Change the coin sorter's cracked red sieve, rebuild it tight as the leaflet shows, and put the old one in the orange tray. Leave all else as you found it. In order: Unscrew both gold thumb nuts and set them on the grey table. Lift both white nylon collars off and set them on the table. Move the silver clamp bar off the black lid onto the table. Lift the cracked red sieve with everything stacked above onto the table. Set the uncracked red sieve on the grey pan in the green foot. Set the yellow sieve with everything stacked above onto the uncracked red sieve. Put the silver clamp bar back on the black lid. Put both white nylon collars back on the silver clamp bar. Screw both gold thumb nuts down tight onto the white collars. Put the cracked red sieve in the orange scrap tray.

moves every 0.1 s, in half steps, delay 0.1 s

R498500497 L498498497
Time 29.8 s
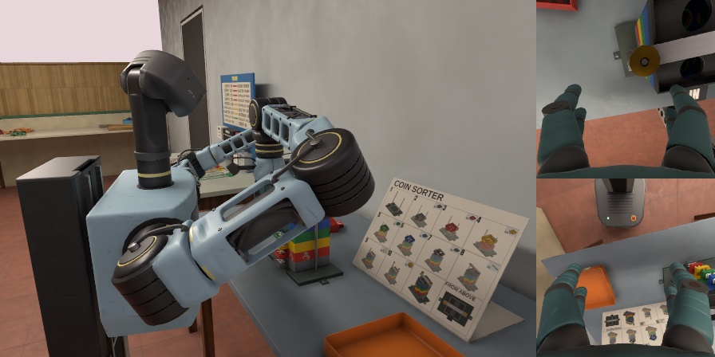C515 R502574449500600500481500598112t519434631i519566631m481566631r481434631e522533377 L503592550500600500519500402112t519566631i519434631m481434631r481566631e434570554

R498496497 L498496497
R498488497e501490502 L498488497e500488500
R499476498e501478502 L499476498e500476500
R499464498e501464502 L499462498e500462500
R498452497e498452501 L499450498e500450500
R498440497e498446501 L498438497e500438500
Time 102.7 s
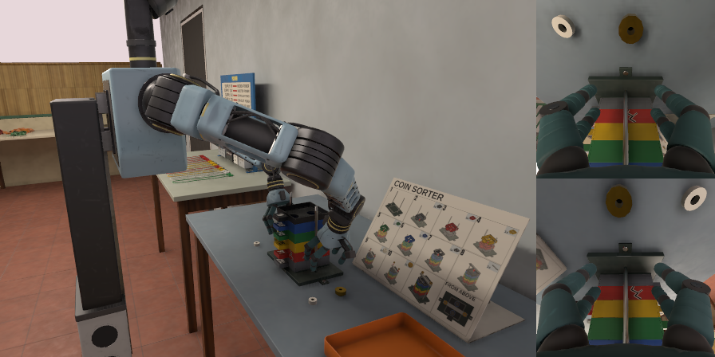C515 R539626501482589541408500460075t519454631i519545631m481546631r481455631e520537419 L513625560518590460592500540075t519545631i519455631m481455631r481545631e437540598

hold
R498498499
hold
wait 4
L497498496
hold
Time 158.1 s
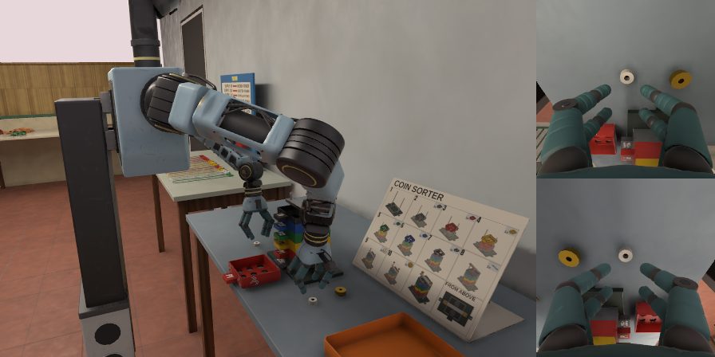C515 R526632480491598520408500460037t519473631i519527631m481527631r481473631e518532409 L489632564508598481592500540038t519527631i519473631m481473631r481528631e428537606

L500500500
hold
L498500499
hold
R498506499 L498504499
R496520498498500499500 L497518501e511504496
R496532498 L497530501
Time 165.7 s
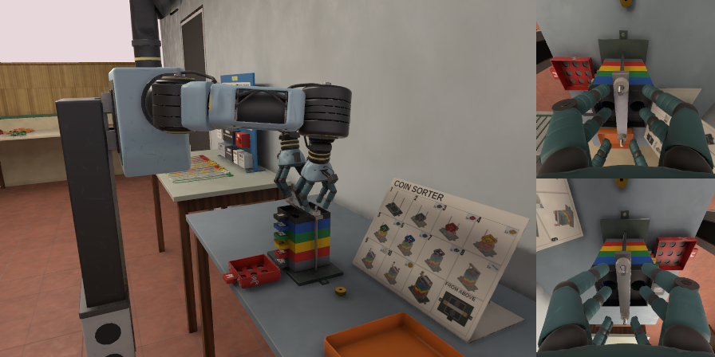C515 R532587512493598519408501460043t519470631i519529631m481529631r481471631e526517429 L521587547509598481591500541043t519530631i519471631m481470631r481529631e452523598

R537462381498476499500 L465466614502486501500
R549486375495452498500 L455492622505472502500
R554524382491422496500e480502445 L454530615508454506500
R550560397490400493500e490510474 L457566597509440508500
R538598425489384491500 L470600568509432508500e477522507
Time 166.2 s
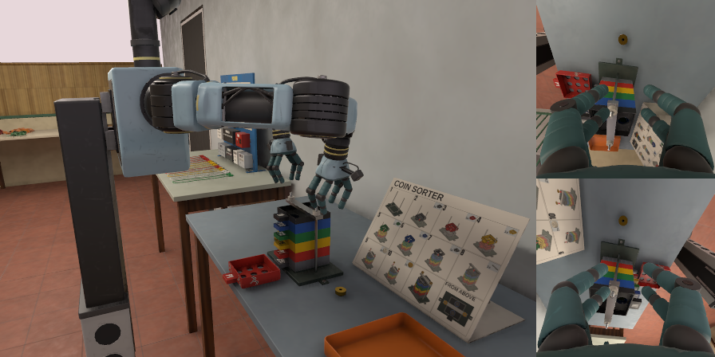C515 R540583490490598515423502436045t519469631i519531631m481531631r481469631e522515411 L514584569510598485583500555045t519531631i519470631m481469631r481531631e440520606

R523622453490380489500 L480622539511430509500
R510636478493378486500 L492634518510430511500
R502642490496378485500 L496640505509430510500
R497644497500378485500 L496640498506428511500
R495642498502378486500 L497638497506428511500
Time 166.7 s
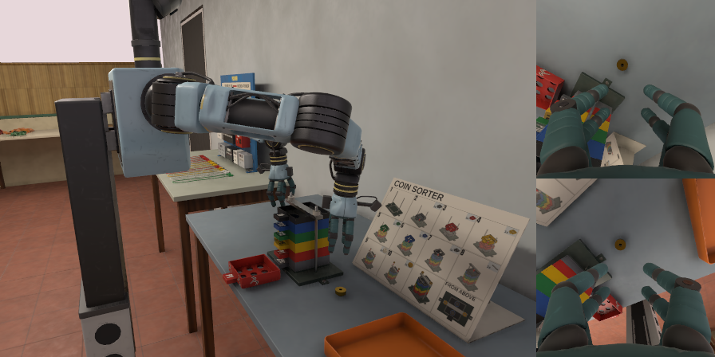C515 R545608482491600501496500400045t519469631i519531631m481531631r481469631e523521415 L512609576507600495548501588045t519531631i519470631m481469631r481531631e439527605

R494630499504380486500 L497624497506430511500
R494610499506386487500 L497606497504434511500
R496574498505416489500 L497572497504452506500
R496540498505450493500 L499540497503472503500
L499514497502488501500
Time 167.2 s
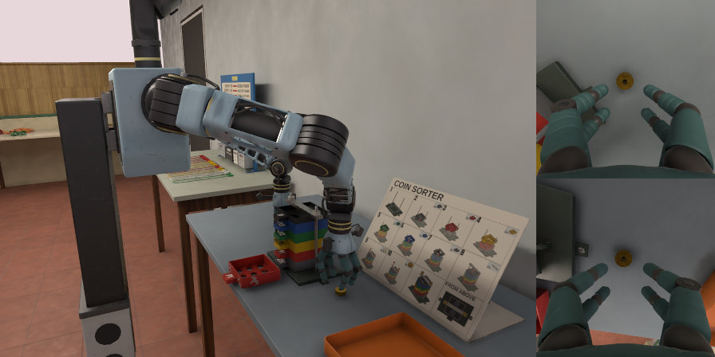C515 R545631481499600499565500424045t519469631i519531631m481531631r481469631e523532423 L512631576500600500506500600045t519531631i519470631m481469631r481531631e446539597

hold
R497500501
hold
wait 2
R497514501 L498514499
R497528503 L500528500
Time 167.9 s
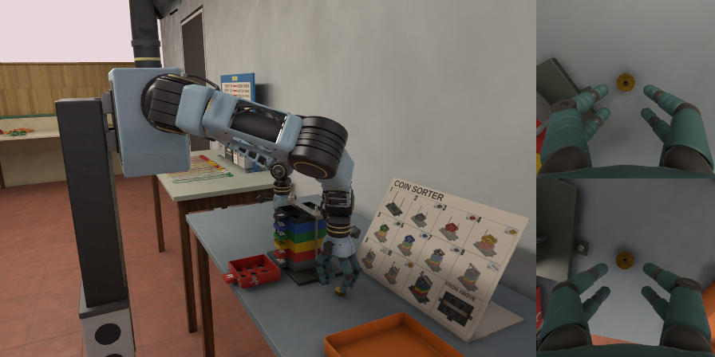C515 R544632482500600500569500428045t519469631i519531631m481531631r481469631e523533423 L512632576500600500502500600045t519531631i519470631m481469631r481531631e447540596

R495538502499500497500 L500536500
R497536501 L500534500
R497530501 L498528499498500499500
R498524499 L498524499
R496516498
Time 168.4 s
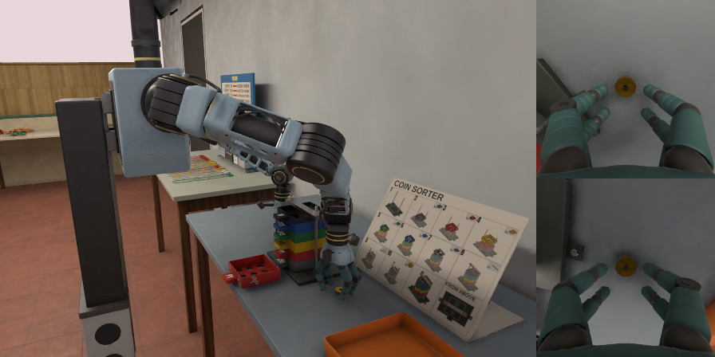C515 R544638482500600499569499428045t519469631i519531631m481531631r481469631e522536426 L512638576500600500503500600045t519531631i519470631m481469631r481531631e448543593

L496508498
hold
hold
R498498499
hold
Rt500512500i500488500m500488500r500512500 Lt500489500i500512500m500512500r500488500
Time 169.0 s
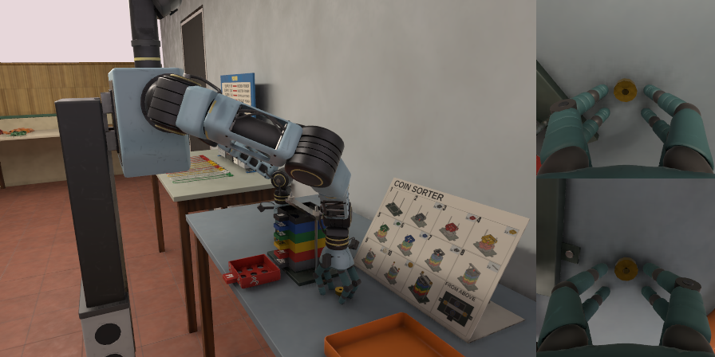C515 R544641482501600500569499428045t519469631i519531631m481531631r481469631e522537426 L512641576500600499502501600045t519531631i519470631m481469631r481531631e449544592

hold
Rt500512500i500487500m500488500r500512500 Lt500489500i500513500m500512500r500488500
R498498499500498500500i500494500m500493500r500505500 L498498499500498500500t500497500i500502499m500502500r500498500
Rt500500499i500499500m500495500r500505500 Lt500497499i500507497m500505498r500495498
Rt500502499i500496499m500499500r500501500 Lt500492497i500514494m500511495r500489495
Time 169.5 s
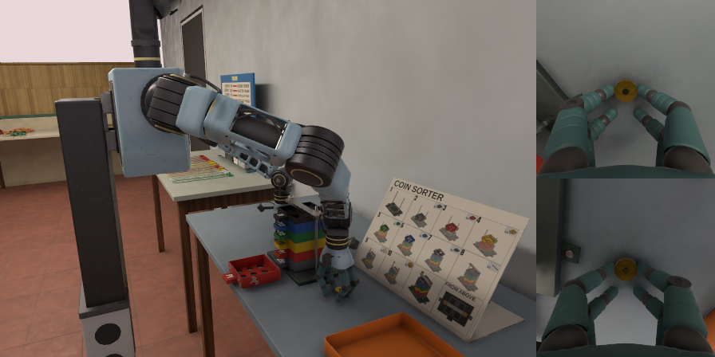C515 R544640482501600500570499428025t519480632i519521632m481518631r481481631e522537426 L512640576500600499502501600027t519521631i519479632m481481631r481520631e449544592

R498500499t500507497i500488496m500493497r500508497 Lt500489496i500520492m500517493r500483493
Rt500512496i500481493m500487494r500514494 Lr500487495
R498494499t500515495i500477491m500483492r500518492 L498490499t500487496i500520493m500510497r500490497
R500482500m500487494r500513494 L498478499501498498500r500495499
R502460501500478500500m500493497r500507497 L497452501501490498500
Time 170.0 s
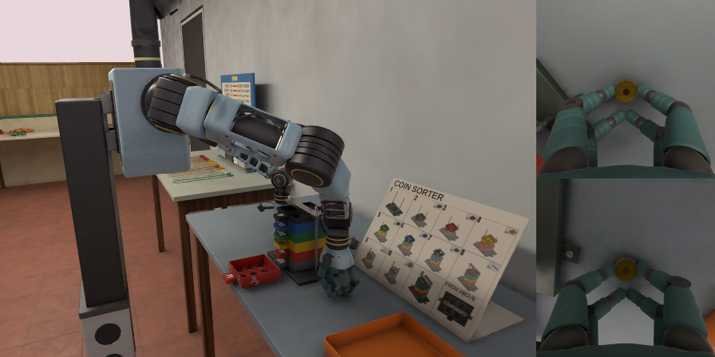C515 R544640482501600500570499428022t519482631i519520632m481506626r481494626e522537426 L512640576500600499502501600023t519520630i519481630m481494626r481506626e449544592

R506434501500438500500 L495422502500476500500m500505498r500495498
R509408500500400500500e514442478 L496392505500464500500e483446538
R511388500500376500500 L496370505500458500500
R513374501500368500500 L496356505500454500500
R514368502499364502500 L494352504499452502500
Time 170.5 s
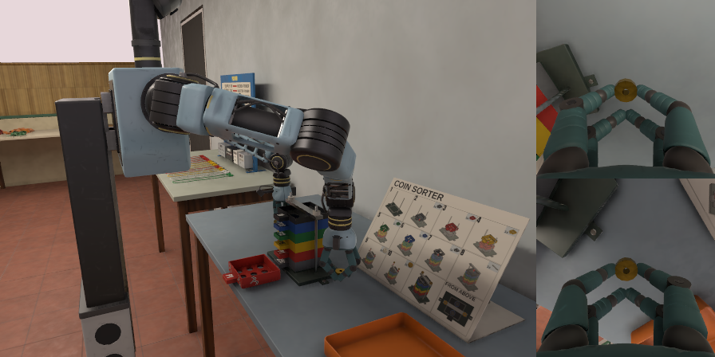C515 R546625482501600500596499473022t519482631i519520632m481506626r481494627e524529422 L512622577501600500482500598023t519519630i519481631m481494627r481507627e445536599

R514366502499364502500 L496350505499452502500
R514366502497362501500 L497352503499452502500
R514366504497364501500 L501356492499458502500
R511368509497364501500 L508362473499466502500
R501374527497386501500e503448508 L519382441499478502500e518472495
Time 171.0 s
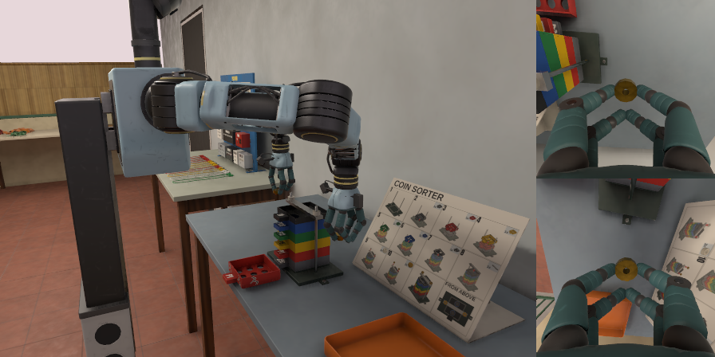C515 R549598483501600500578499563022t519482631i519520632m481506627r481494627e524516416 L512593577501600500452501588023t519519630i519481631m481494627r481507627e440525605

R487388549499426502500e509452530 L532416407e567470466
R471412575 L542450385
R458444595 L544478380501498503500
R450472605 L537496396
R446490603 L525508424
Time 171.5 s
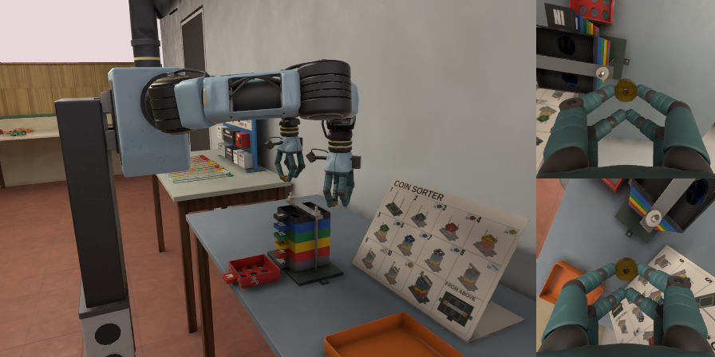C515 R546580495500600500546500589022t519482631i519520632m481506627r481494627e525508421 L519579558500600500446500584023t519519630i519481631m481494627r481507627e451520599

R451500586 L513510455
R463508558 L503508479
R478510534
L497500497
hold
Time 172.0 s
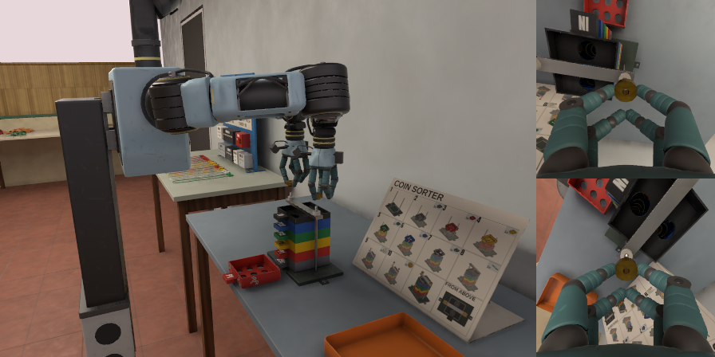C515 R538581509500600500546500589022t519482631i519520632m481506627r481494627e527508435 L521581551500600500446500584023t519519630i519481631m481494627r481507627e458521593

hold
hold
hold
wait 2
R496506498 L498506499
R496514498 L500514500
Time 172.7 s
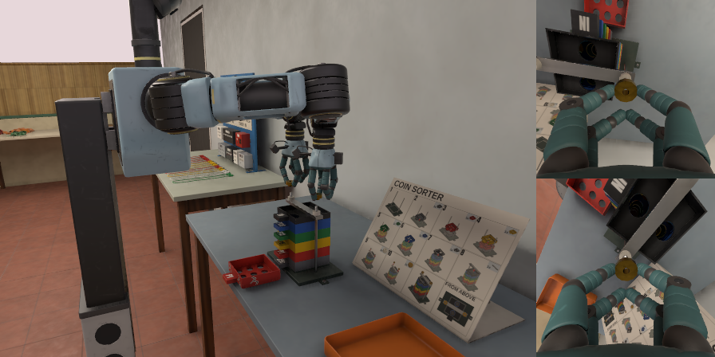C515 R538581510500600500546500589022t519482631i519520632m481506627r481494627e527508436 L522581551500600500446500584023t519519630i519481631m481494627r481507627e458521594

R495520498 L500520500
R495522498 L500522500
R496522498 L498522499
R496522498 L498522499
R496522498 L496522498
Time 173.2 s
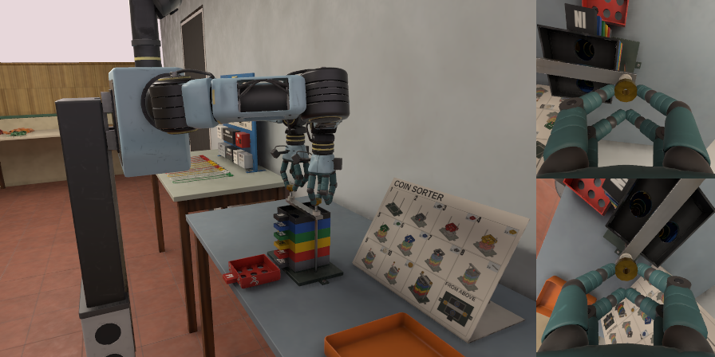C515 R538585510500600500546500589022t519482631i519520632m481506627r481494627e527510436 L522585551500600500446500584023t519519630i519481631m481494627r481507627e458522593

R496520498500506500500 L499520497501508498500
R493514495500540500500 L500514491501542498500
R489506491501580498500e500496496 L502508486500580500500
R484502486501612498500e500490491 L502502481500612500500
R481500487500626500500 L501500478500626500500
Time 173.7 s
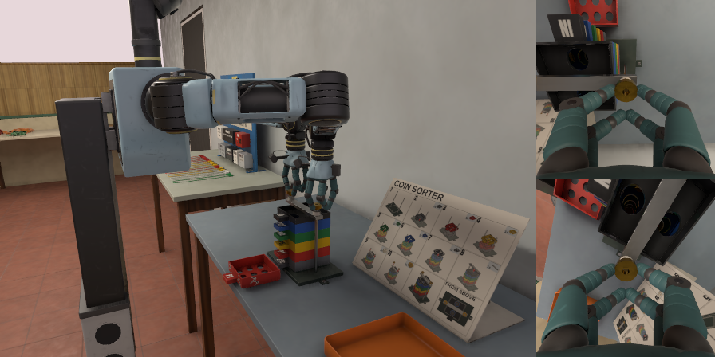C515 R537588509500600500567500575022t518482631i519520632m481506627r481494627e527512436 L522589550500600500469500595023t519520630i519481631m481494627r481507627e459524592

R478500490500630500500 L496500479500630500500
R478500495500632500500 L494500480500632500500
R477500498500632500500 L489500480501632498500
R478500501502632501500 L486500483501632498500
R478500506502632501500 L482500486501632498500
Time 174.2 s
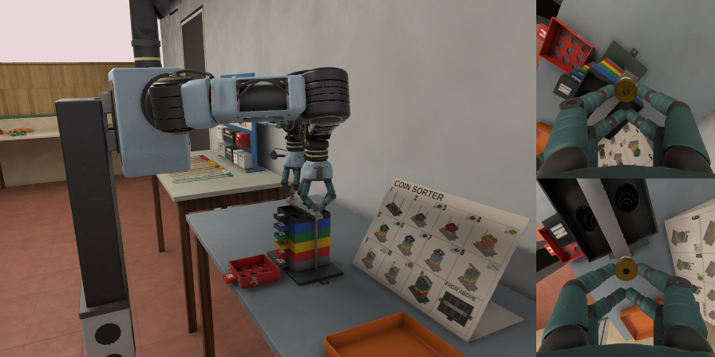C515 R534589507501600500600499493022t519482631i519520632m481506627r481494627e527510435 L522589546501600500556499583023t519520630i519481631m481494627r481507627e460523591

R479500508502632501500 L481500487500632500500
R482500512500632500500e500496520 L480500491500632500500
R483500514500632500500 L478500495500632500500
R488500517500632500500 L478500499500632500500
R490500517502632501500 L477500503500632500500e491490511
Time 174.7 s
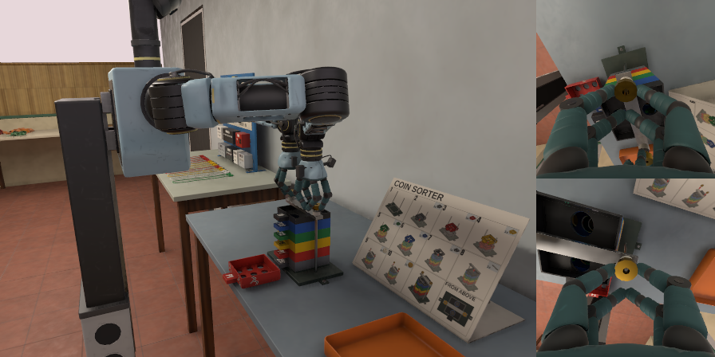C515 R530589510501600500555499416022t519482631i519520632m481506627r481494627e527510436 L518589544501600500600499506023t519520630i519481631m481494627r481507627e459522592

R494500519502632501500 L480500506500632500500e491486511
R498500519502632501500 L481500509500632500500
R503500519502632501500 L484500512500632500500
R505500518500632500500t500513496i500477490 L485500515501632498500
R508500517500632500500 L488500517501632498500
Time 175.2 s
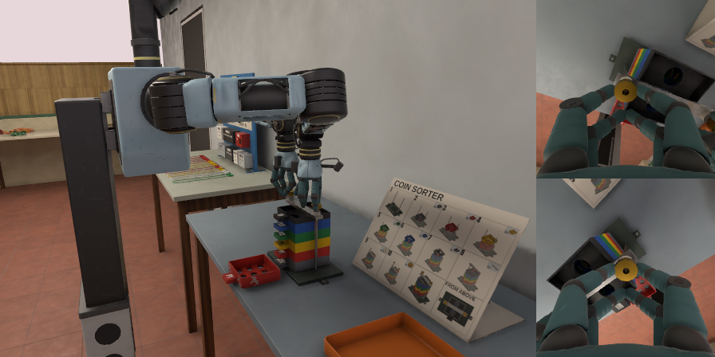C515 R530589513500600500467500406022t519482631i519520632m481506627r481494627e527511440 L514589545500600499565499424023t519519630i519480631m481494627r481507627e457520594

R511500514500632500500e498500519 L492500518501632498500
R515500511502632501500e499500517 L496500520502632501500
R516500507502634501500e499496513 L500500520502632501500
R518500504500634500500e499498508 L505500519502632501500
R519500502501632498500 L507500518500632500500
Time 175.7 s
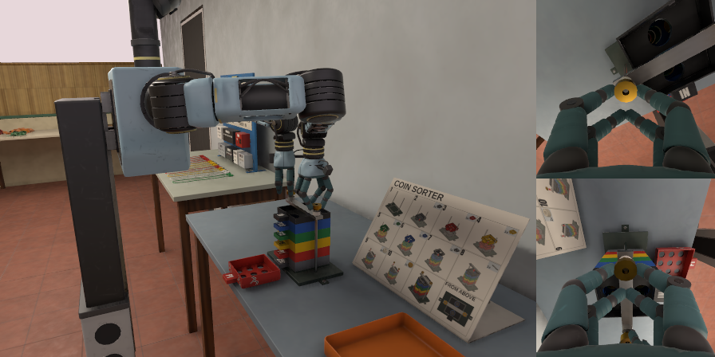C515 R533589516500600500405500470022t519481631i519519631m481506627r481494627e527511443 L513589549500600500478500402023t519519630i519481631m481494627r481507627e455518597

R519500497500632500500 L511500516500632500500
R518500493500632500500 L514500513500632500500
R516500489500632500500 L517500510500632500500
R513500486500632500500 L518500508501634498500
R512500483501632498500 L518500504501634498500e514494489
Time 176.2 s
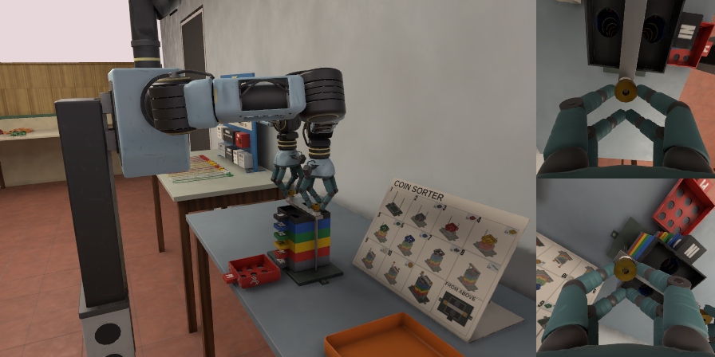C515 R537589515500600500419500558022t519481631i519519631m481506627r481494627e527511443 L516589553500600499409500458023t519520630i519481631m481494627r481507627e455518597

R508500482501626498500t500511497i500484494m500495498r500505498 L518500499503626499500t500490497i500515495m500504498r500496498e517490486
R505500485500590500500t500504499i500494498m500498499r500502499 L514500498503590499500t500497499i500505498m500501499r500499499e515494487
R502500490500550500500t500499500i500501500m500501500r500499500 Lt500501500i500499500m500499500r500501500
R500500496t500497500i500503500m500503500r500497500 L501500498500518500500t500503500i500497500m500497500r500503500
R498500499500506500500t500495500i500504500m500505500r500495500 L498500499500506500500t500504500i500495500m500495501r500505501
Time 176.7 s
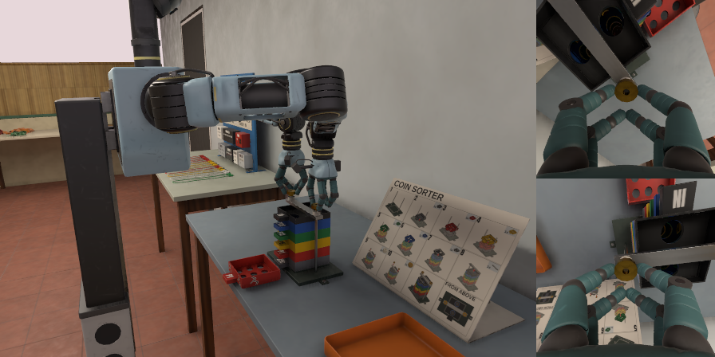C515 R538589513500600500472500596025t518480631i519521631m481507627r481493627e527510441 L519589553500600500403500524026t519522631i519480631m481493627r481508627e457517595

R498500499t500491500i500508500m500514503r500486503 Lt500508500i500492500m500485503r500514503
Rt500494500m500515504r500484504 L498500499t500506500i500494500m500484503r500515503
Rt500497500i500503500m500514504r500486504 Lt500502500i500497500m500486503r500513503
Rm500509502r500491502 Lm500491502r500509502
hold
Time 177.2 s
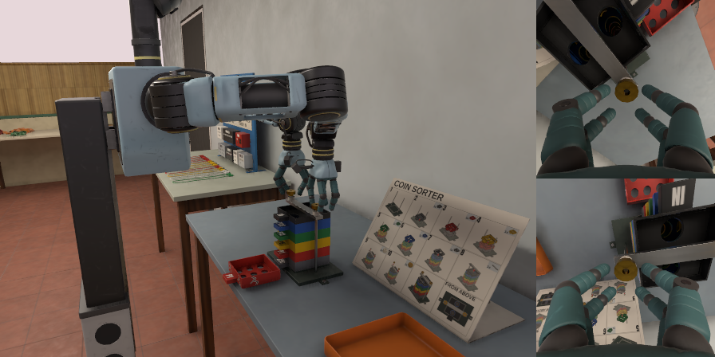C515 R538589513500600500473500596040t518472631i519528631m481523631r481477631e527510441 L519589553500600500403500525040t519528631i519473631m481477630r481523630e457517595

Rm500503500r500497500
R495498502501474498500 L495500498500474500500
R489500506501428498500 L487500494500428500500m500499500r500501500
R482500507500386500500 L482500492500386500500
R478500506500360500500 L480498487500360500500
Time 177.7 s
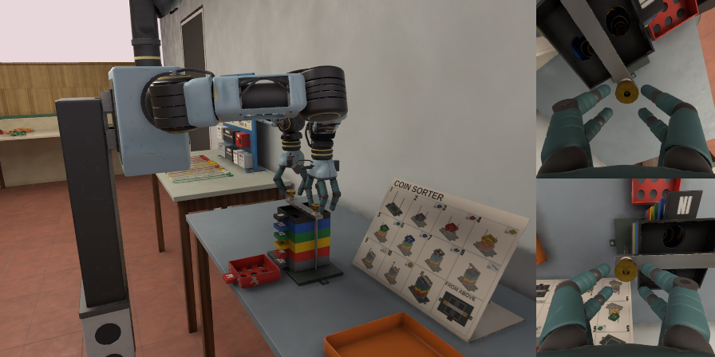C515 R538589514501600500454500589039t518472631i519528631m481527631r481473631e527510441 L518589552500600500400500505039t519527631i519473631m481474631r481526631e457517595

R478500501500350500500 L483498484500350500500
R480500496500348500500 L490498483500346500500
R484500493500346500500 L496500483500346500500e507500494
R490500489500346500500e501498494 L500500485500346500500e510500491
R492500488500346500500t500506500i500495500m500495500r500505500 L503500488500348500500t500496500i500505500m500505500r500495500
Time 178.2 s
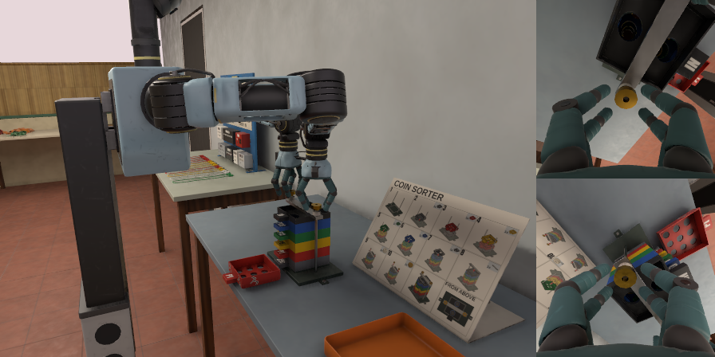C515 R534589514500600500400500505039t518472631i519528631m481527631r481473631e527511441 L516589550500600500445500416039t519527631i519473631m481473631r481527631e456518595

R497498488500348500500 L506498492500348500500
R498498490499348497500t500502500i500498500m500499500r500502500 L507500494500348500500t500496500
R499500493499348497500t500509497i500485496m500486496r500514496 L503500497500346500500t500496499i500507498m500507498r500493498
R499500497499346497500t500501500i500498500m500499500r500501500 L501500498501346498500t500487496i500521493m500520493r500480493
R498500499500346500500 L498500499501346498500t500496499i500508498m500507498r500493498
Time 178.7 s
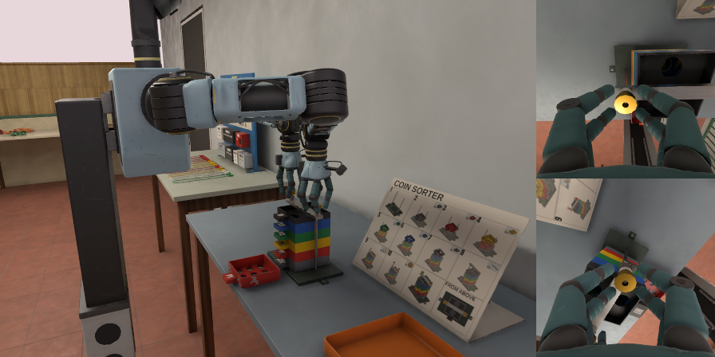C515 R534589512501600500447501415022t518480630i519519630m481519630r481481630e527511439 L518589548500600500547500412026t519522630i519479630m481480630r481520630e458519594

R498500499500346500500 L498500499500346500500t500502502i500495502m500495502r500505502
R498500499500346500500e500502500 L498500499500346500500t500507503i500488504r500512504
R499500497500346500500 L498500499500346500500m500491503r500509503
R498498499500346500500i500501500 L496500498500346500500i500496501
R496500498500348500500 L496500498500346500500
